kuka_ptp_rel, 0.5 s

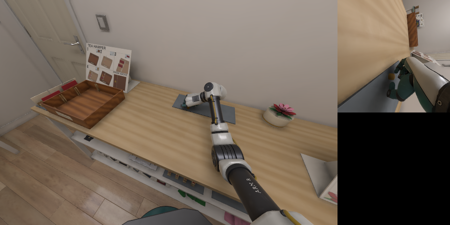R joints 56 17 73 53 -88 -96, 697 -259 15, 57 -1 -82, 2 100 0, 17, tips 17 25 106, 17 69 108, 7 44 74, -10 40 66, -21 39 59. Torso joints 210. Base. Camera 162 -19 506, 70 -14 -70, -17 -98 3

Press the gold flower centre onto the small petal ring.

PTP_REL {A1 -0.16, A2 -0.06, A3 -0.19, A4 -0.03, A5 0.25, A6 -0.23}
GRIP(9.6)
SET_thumb({thumb_x 1.0, thumb_y 5.1, thumb_z 0.0})
SET_index({index_x 1.3, index_y -5.6, index_z 0.7})
